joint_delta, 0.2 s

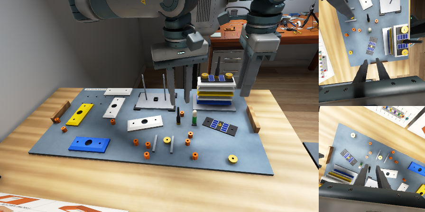R joints 95 17 -89 83 94 -93 50, 661 -41 1040, 0 0 -100, 28 -96 0, 31. L joints 97 33 -91 101 96 -92 -22, 609 145 1045, 0 0 -100, -100 -1 0, 31. Torso joints 732. Base. Camera 1049 -15 1344, -75 -17 -64, -15 98 -9

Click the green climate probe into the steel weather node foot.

R467551487503470525370500 L475430486484477529552500 B500500500
